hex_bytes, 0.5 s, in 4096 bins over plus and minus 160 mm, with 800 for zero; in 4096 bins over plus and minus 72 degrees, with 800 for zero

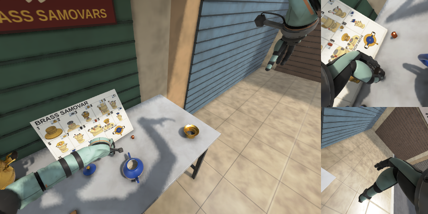R 389 160 429, 0 100 1, 81 0 59, 81, tips 13 -10 103, 18 89 104, 3 90 105. L -265 651 408, 0 100 0, 28 0 -96, 18, tips 12 -22 105, 21 -52 106, 6 -53 105. Base. Camera 689, 1 63 78, 100 -1 0

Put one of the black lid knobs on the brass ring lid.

8017FC7FE8008008000008008008008008008008008008007718102977FC7FF6BBF858137CC7F27EF82B7EC7F88197F3800800800
